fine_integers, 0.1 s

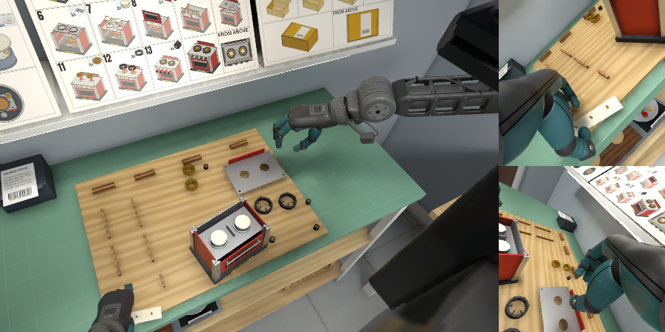R 472 -191 216, 18 20 -96, 62 74 27, 30, tips 15 24 124, 24 69 125, 6 69 125, -10 40 66. L 356 288 30, 2 0 -100, -93 37 -2, 22, tips 16 -21 106, 17 -73 108, 6 -44 74, -10 -40 67. Base. Camera 113 222 798, 48 -39 -79, -55 -83 9
47213,-19094,21639,10386,28312,3781,3027,1485,2412,12414,2376,6949,12533,630,6928,12497,-988,4030,6568,35625,28843,2995,-17573,25872,-203,2182,1629,-2121,10615,1663,-7253,10781,614,-4353,7443,-988,-4021,6659,0,0,0

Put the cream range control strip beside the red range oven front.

47199,-19072,21624,10385,28315,3771,2971,1480,2410,12410,2374,6952,12531,631,6974,12509,-987,4009,6533,35944,28977,1524,-17721,25830,-317,2200,1637,-2051,10614,1639,-7207,10723,615,-4355,7455,-987,-4022,6670,5,8,1
